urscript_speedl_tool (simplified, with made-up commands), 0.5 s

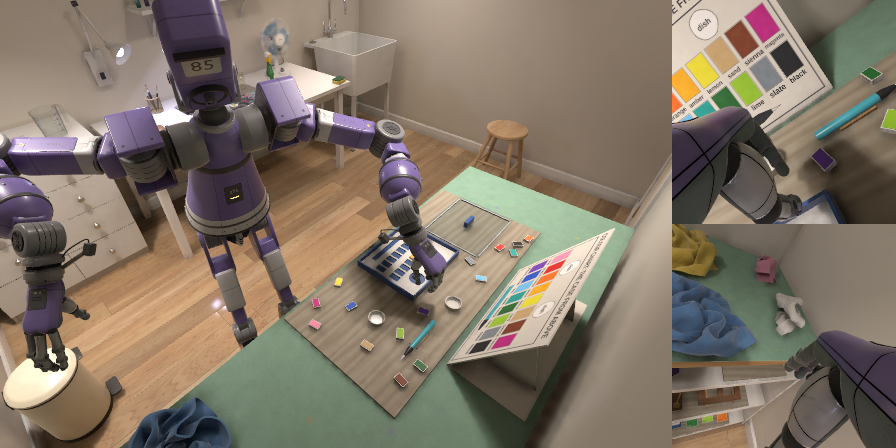R -574 667 421, 0 100 0, 10 0 -100, 96, tips 15 -12 123, 21 106 124, 4 106 125, -13 107 122. L 222 788 648, 0 100 0, -73 0 69, 12, tips 15 -27 124, 15 -66 126, 6 -44 74, -10 -41 66. Base. Camera 854, -2 65 76, 100 3 0

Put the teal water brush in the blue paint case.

right: speedl(in_tool([0.000, 0.000, 0.000, 0.00, 0.00, 0.00]), a=5)
right: rq_move(0)
right: set_thumb([0.000, 0.000, 0.000])
right: set_index([0.000, 0.000, 0.000])
right: set_middle([0.000, 0.000, 0.000])
right: set_ring([0.000, 0.000, 0.000])
left: speedl(in_tool([0.125, -0.115, 0.010, -0.01, 0.00, 0.02]), a=5)
left: rq_move(220)
left: set_thumb([0.000, 0.000, 0.000])
left: set_index([0.000, 0.000, 0.000])
left: set_middle([0.000, 0.000, 0.000])
left: set_ring([0.000, 0.000, 0.000])
set_base([0.000, 0.000, 0.000])
